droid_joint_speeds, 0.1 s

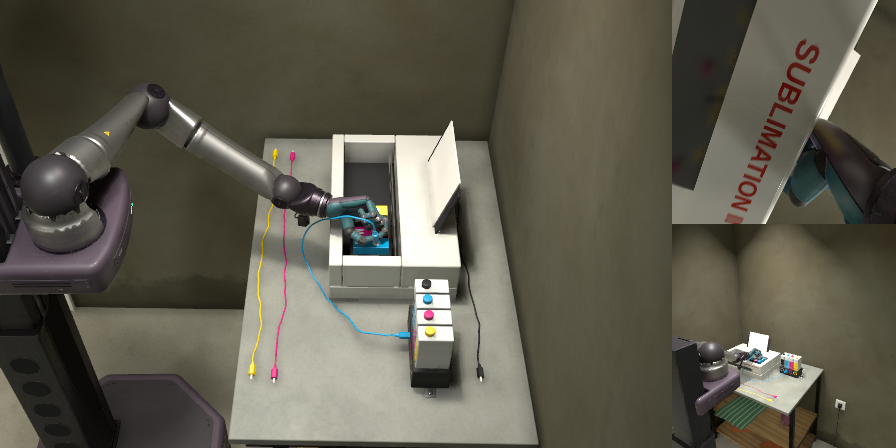R joints -72 102 -61 83 -77 21 101, 664 139 147, 55 -79 -26, 83 55 9, 0, tips 17 37 105, 18 58 109, 7 45 63, -10 42 56, -22 42 51. Torso joints 837. Base. Camera 556 -1031 1448, 1 69 -73, 100 -1 0

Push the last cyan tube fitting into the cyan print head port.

[0.04, -0.01, 0.03, -0.07, 0.04, 0.04, -0.08, 1.00, 0.000, 0.000, 0.000, 0.007, -0.002, -0.010, 0.000, 0.000, 0.000, -0.009, 0.008, -0.007, 0.000, 0.000, 0.000, -0.001, 0.000, 0.000, 0.00]
